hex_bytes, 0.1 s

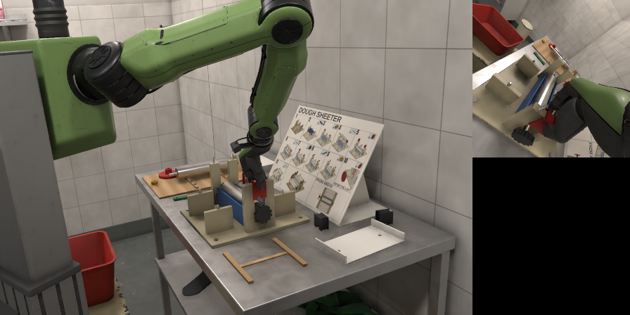R 31 389 1067, 20 97 10, -41 -1 91, 18, tips 15 31 124, 21 64 125, 3 65 125, -13 60 122. Base. Camera 533, -2 28 96, 100 6 0

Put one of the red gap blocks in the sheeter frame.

8207FA87E800800800F5F80080080080080080080080080080C7CC7F4800800800
